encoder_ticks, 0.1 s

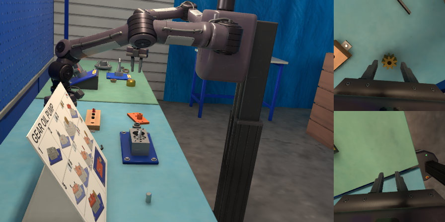R joints 135 70 -140 111 -79 11 -136, 423 -377 1003, 0 0 -100, -99 15 0, 29. L joints 92 17 -128 45 -63 27 -90, 640 248 883, 0 0 -100, 55 83 0, 60. Torso joints 764. Base. Camera 303 1373 1343, -4 -95 -30, -99 1 11
3586,2841,461,3306,1150,2172,504,29,3100,2245,596,2559,1328,2356,1024,60,764,0,0,2048

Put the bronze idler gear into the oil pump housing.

3588,2841,462,3307,1147,2174,503,29,3078,2243,624,2535,1313,2336,1006,60,762,0,0,2048
